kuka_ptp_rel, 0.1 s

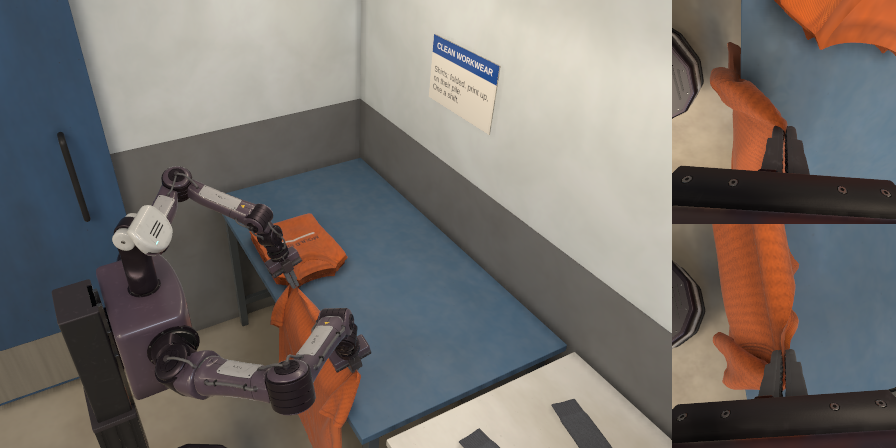R joints 119 53 -126 107 -54 8 55, 535 -215 914, 26 20 -94, 97 -5 25, 3. L joints 118 50 -125 107 -54 7 58, 533 197 913, 26 -20 -94, 97 6 26, 3. Torso joints 672. Base. Camera -22 -1199 2237, 37 72 -58, 88 -47 -1

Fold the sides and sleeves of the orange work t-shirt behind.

R: GRIP(0.7)
L: GRIP(3.8)
SET_base({forward 17.6, left 0.0, turn_left 0.00})
